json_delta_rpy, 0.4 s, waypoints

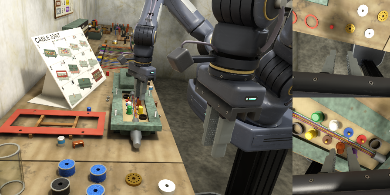R 396 -84 89, 0 1 -100, 42 -91 -1, 23. L 392 435 216, -1 0 -100, 0 -100 0, 23. Base. Camera 601 730 427, -25 -89 -38, -97 24 9

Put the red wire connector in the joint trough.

{"right": {"position": {"x": 20.2, "y": -144.8, "z": 13.8}, "rotation": {"roll": -0.2, "pitch": -0.1, "yaw": -8.4}, "grip": 0.23}, "left": {"position": {"x": -0.1, "y": -0.5, "z": 0.1}, "rotation": {"roll": 0.1, "pitch": 0.0, "yaw": 0.0}}, "base": {"forward": 0.0, "left": 0.2, "turn_left": 0.0}}
